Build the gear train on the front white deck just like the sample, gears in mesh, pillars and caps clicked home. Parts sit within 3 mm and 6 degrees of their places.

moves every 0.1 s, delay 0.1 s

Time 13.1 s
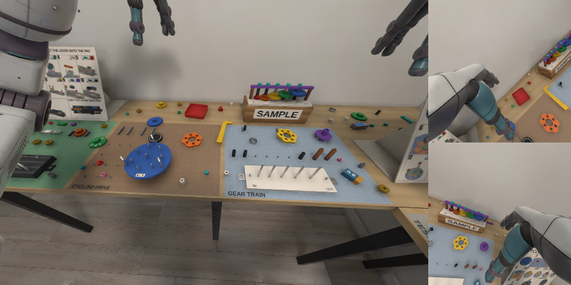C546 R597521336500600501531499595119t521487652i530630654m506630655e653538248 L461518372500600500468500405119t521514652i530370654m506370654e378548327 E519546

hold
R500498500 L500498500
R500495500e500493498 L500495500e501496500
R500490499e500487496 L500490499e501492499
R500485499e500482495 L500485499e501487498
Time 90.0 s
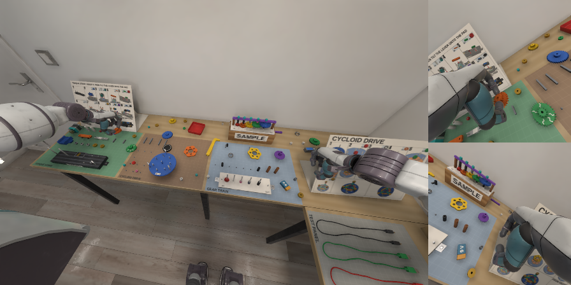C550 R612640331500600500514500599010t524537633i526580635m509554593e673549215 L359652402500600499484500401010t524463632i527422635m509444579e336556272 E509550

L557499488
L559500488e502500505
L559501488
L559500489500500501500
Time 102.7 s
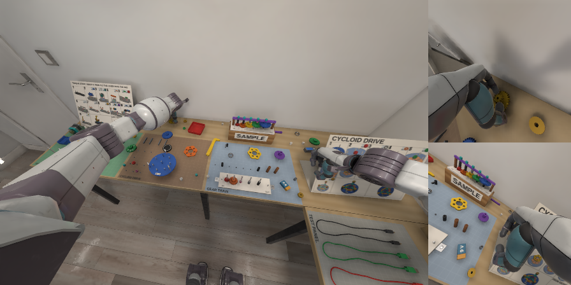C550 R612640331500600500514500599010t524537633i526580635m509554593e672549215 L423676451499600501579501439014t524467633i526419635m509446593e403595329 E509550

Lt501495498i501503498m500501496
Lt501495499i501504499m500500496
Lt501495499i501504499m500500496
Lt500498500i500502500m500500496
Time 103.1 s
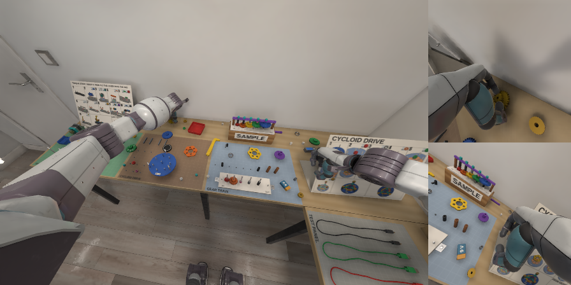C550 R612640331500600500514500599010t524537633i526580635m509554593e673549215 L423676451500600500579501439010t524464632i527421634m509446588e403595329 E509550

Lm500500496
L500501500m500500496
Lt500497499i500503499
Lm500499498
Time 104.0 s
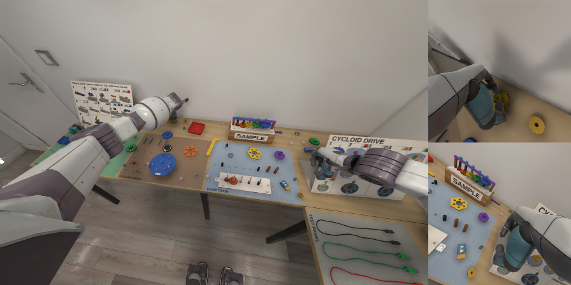C550 R612640331500600500514500599010t524537633i526580635m509554593e672549215 L423674451500600501579501439010t524464633i526421635m509445582e402594329 E509550

L500461500
L501461499
L500470499t500497499
L500484500t500496498i500503499m500500499
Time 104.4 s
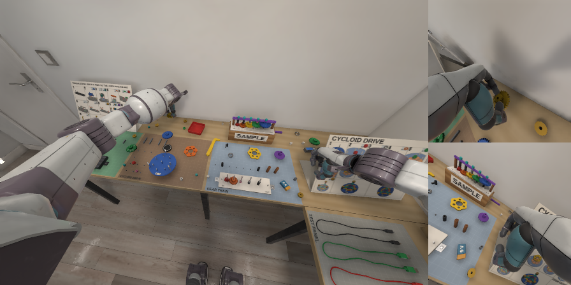C550 R612640331500600500514500599010t524537633i526580635m509554593e673549215 L423660451499600501579501439010t524464633i526421635m509445583e397589329 E509550

L500494501m500500498
Lt501496499i501504499m500499497
hold
Lm500500498
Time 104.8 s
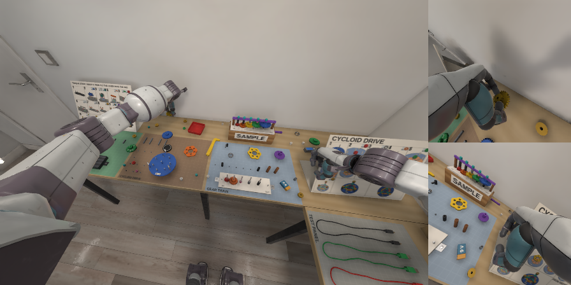C550 R612640331500600500514500599010t524537633i526580635m509554593e673549215 L423658451500600500579501439010t524464633i526422635m509444580e397588329 E509550

L500498500
L501496499
L504491496500501500500
L508488491500502500500
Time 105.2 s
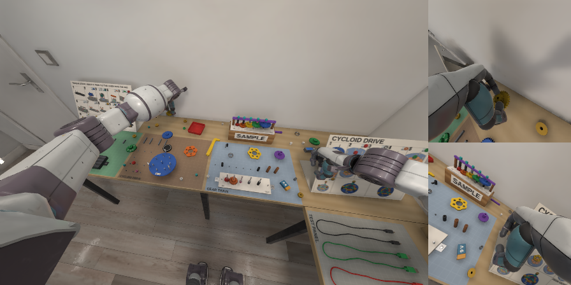C550 R612640331500600500514500599010t524537633i526580635m509554593e672549215 L424656450500600500579501439010t524464633i527422635m509445579e396588329 E509550

L515486483500505500500e484495493
L523488474500507500500e481496491
L531492466500509500500t500495498
L536497461499510500500i500505498
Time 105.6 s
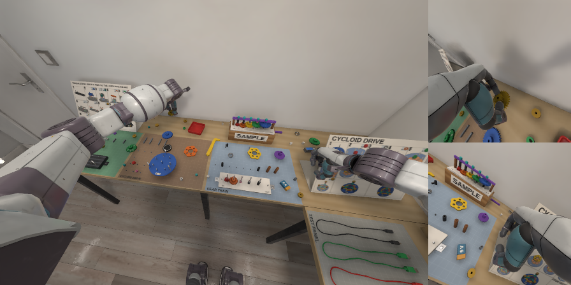C550 R612640331500600500514500599010t524537633i526580635m509554593e673549215 L432652441499600502573502432010t524464633i527422635m509445579e389587325 E509550

L539499459499510499500
L540499459499510499500e487504490
L539501458499511500500e489503491
L539501458499511500500e492504493
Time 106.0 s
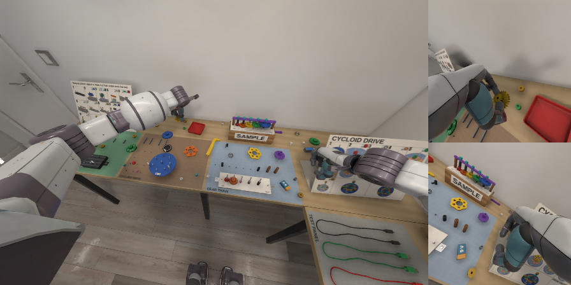C550 R612640331500600500514500599010t524537633i526580635m509554593e673549215 L448651424499600502562502422010t524463633i526422635m509445579e383589320 E509550

L540499458499511500500e495505493
L540500457499511500500e497505495
L540500458499511499500e499505496
L539501458499511499500e501506497
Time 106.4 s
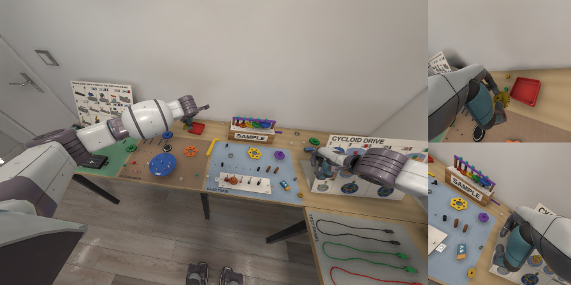C550 R612640331500600500514500599010t524537633i526580635m509554593e672549215 L464651407499600502550502413010t524463633i526422635m509445579e381591318 E509550

L540501458499511500500e504507499
L540500458499511500500e507508500
L540500458499511500500e508508501
L540500458499511500500e510508502
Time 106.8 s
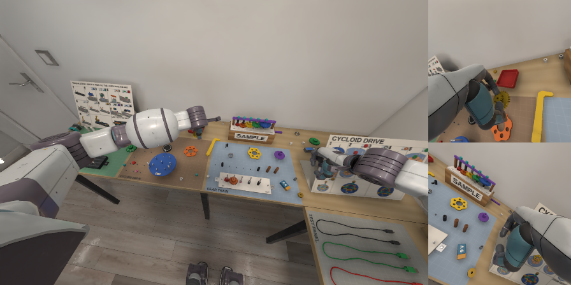C550 R612640331500600500514500599010t524537633i526580635m509554593e673549215 L480651390500600502536502407010t524463633i526422635m509445579e383594318 E509550

L539500458499511500500e512509503
L539500458499511500500e514510504
L539500458499510500500e516511505
L540500458500510500500e519511506
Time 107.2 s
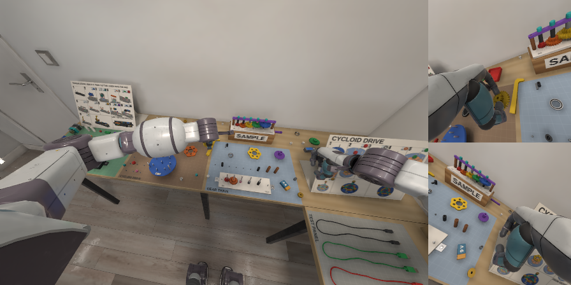C550 R612640331500600500514500599010t524537633i526580635m509554593e673549215 L496651372500600502521502402010t524463633i526422635m509445579e389598319 E509550

L540500458500511500500e521511506
L539500458499511500500e522512506
L539500458499511500500e525513506
L539500458500511500500e527513506
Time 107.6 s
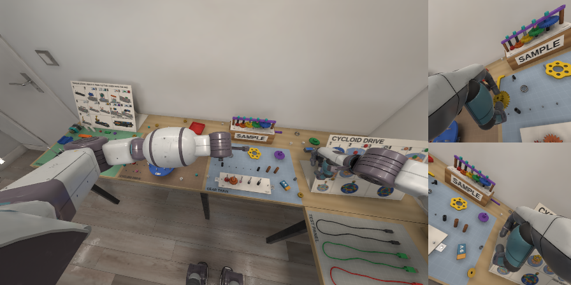C550 R612640331500600500514500599010t524537633i526580635m509554593e673549215 L512651355500600502506502400010t524463633i526422635m509445579e398603322 E509550

L539500459500511500500e529512506
L538501459499510499500e531512506
L535502463499509500500e530512504
L530505467500508500500e527512502
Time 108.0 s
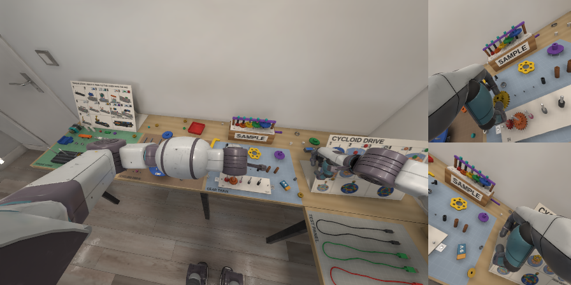C550 R612640331500600500514500599010t524537633i526580635m509554593e672549215 L528651338500600502492502400010t524463633i526422635m509445579e411608324 E509550

L522505476500507500500e519509501
L514508484e512507500
L507505493500502499500
L503504497
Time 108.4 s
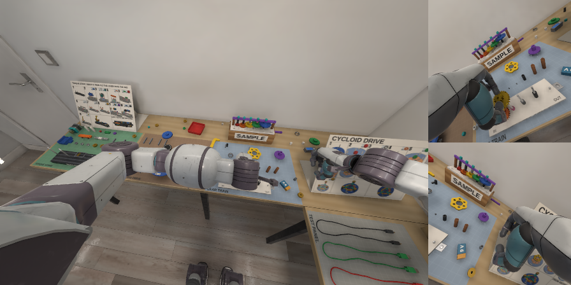C550 R612640331500600500514500599010t524537633i526580635m509554593e672549215 L535653331500600502485503401010t524463633i526422635m509445579e417611324 E509550

hold
L500501500499500500500
hold
hold
